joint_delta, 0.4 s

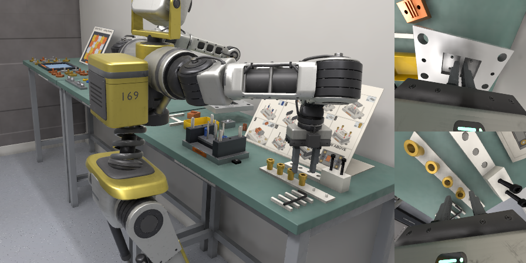R joints 112 65 -125 120 -90 72 -11, 369 -277 60, 0 0 -100, 90 -44 0, 41. L joints 102 42 -120 63 -72 75 100, 557 345 81, 0 0 -100, 99 -11 0, 8. Torso joints 422. Base. Camera -422 -959 488, 51 80 -32, 85 -52 4

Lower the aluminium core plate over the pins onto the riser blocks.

R499502499502497499500500 L567549503715466510506492 T501 B500500500
